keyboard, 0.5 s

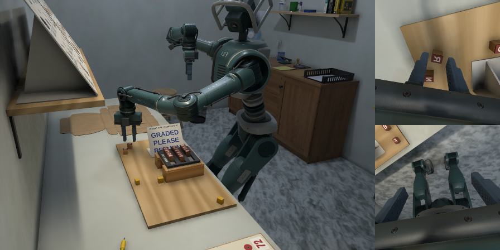R 9 338 1452, 0 100 0, -7 0 100, 110. L -250 569 1200, 0 100 -1, 100 0 -7, 32. Base. Camera 628, 0 39 92, 100 -1 0

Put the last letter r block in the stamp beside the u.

L> f23 x20
